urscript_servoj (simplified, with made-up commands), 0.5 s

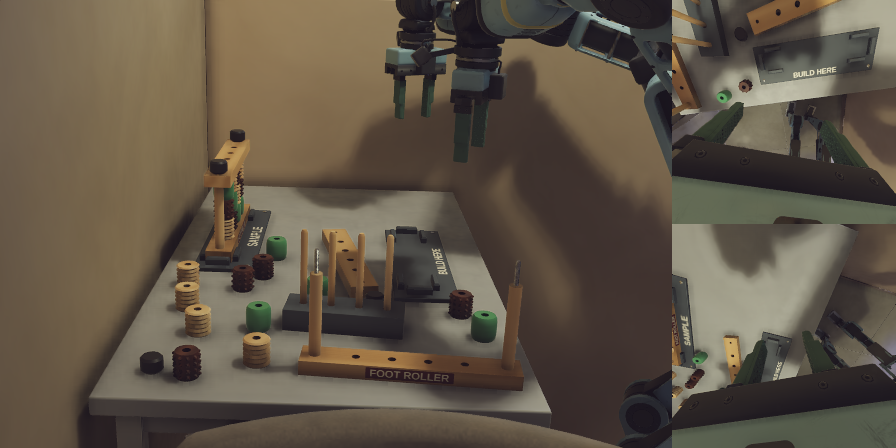R joints 138 3 -100 55 -70 93 -89, 605 -20 221, 0 1 -100, -65 -76 -1, 50. L joints 3 131 38 118 124 -77 48, 422 285 233, 0 0 -100, 1 -100 0, 108. Torso joints 368. Base. Camera 160 1502 504, 35 -88 -31, -93 -38 3
right: servoj([2.4134, 0.0543, -1.7420, 0.9566, -1.2203, 1.6280, -1.5528])
right: rq_move(138)
left: servoj([0.0512, 2.2899, 0.6608, 2.0667, 2.1613, -1.3366, 0.8296])
left: rq_move(5)
set_torso([0.368])
set_base([0.000, 0.000, 0.0000])

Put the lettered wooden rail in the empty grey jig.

left: servoj([0.1155, 2.1060, 0.4644, 2.0617, 2.0078, -1.3517, 0.9106])
left: rq_move(119)
